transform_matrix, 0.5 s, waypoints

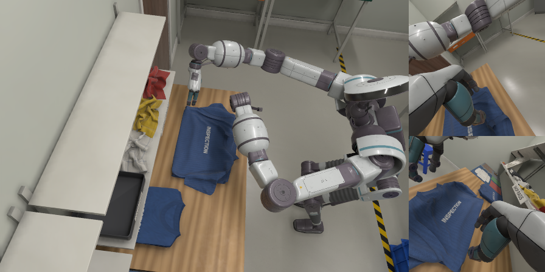R 946 -156 949, 9 1 -100, 1 100 1, 56, tips 21 20 153, 30 96 154, 6 96 154. L 698 -73 958, 1 0 -100, -7 100 0, 56, tips 21 -20 153, 30 -96 155, 6 -96 155. Base. Camera 816 991 2194, 2 -59 -81, -99 -13 7
right matrix: -0.996 0.007 0.091 0.946 0.007 1.000 0.006 -0.156 -0.091 0.007 -0.996 0.949; gripper: 0.056; thumb: 0.021 0.020 0.153; index: 0.030 0.096 0.154; middle: 0.006 0.096 0.154
left matrix: -0.997 -0.070 0.007 0.698 -0.070 0.998 0.004 -0.073 -0.007 0.003 -1.000 0.958; gripper: 0.056; thumb: 0.021 -0.020 0.153; index: 0.030 -0.096 0.155; middle: 0.006 -0.096 0.155
base: 0.000 0.000 0.000

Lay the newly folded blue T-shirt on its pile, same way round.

right matrix: -0.986 0.038 0.163 0.974 0.039 0.999 0.001 -0.128 -0.162 0.007 -0.987 0.830; middle: 0.006 0.096 0.155
left matrix: -0.999 0.053 -0.001 0.710 0.053 0.999 0.006 -0.102 0.001 0.006 -1.000 0.825; middle: 0.006 -0.095 0.155
